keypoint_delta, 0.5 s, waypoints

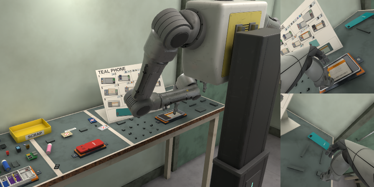R 396 604 1629, 1 100 -1, -45 1 89, 63, tips 12 11 134, 26 91 136, 7 91 136, -11 43 72. L 180 644 1380, 0 100 0, 68 0 -73, 56, tips 13 -15 134, 25 -87 135, 7 -87 135, -11 -43 71. Base. Camera 697, 1 37 93, 100 -2 0

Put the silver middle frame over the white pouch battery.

R500500500t500500500i500500500m500500500r500500500 L498503485494501505497497507t499500500i500500500m500501500r500500500 B500500500
